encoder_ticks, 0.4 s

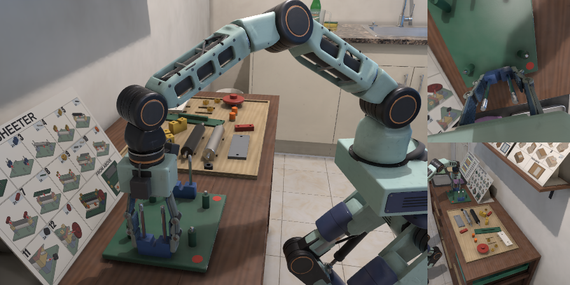R joints -7 52 29 64 -24 69 -39, 614 234 53, 0 0 -100, -96 28 0, 67. Torso joints 240. Base. Camera 550 827 548, -8 -90 -44, -100 10 -1
1968,2644,2373,2781,1774,2829,1607,67,240,0,0,2048

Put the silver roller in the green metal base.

1968,2644,2373,2783,1774,2828,1607,82,240,0,0,2048
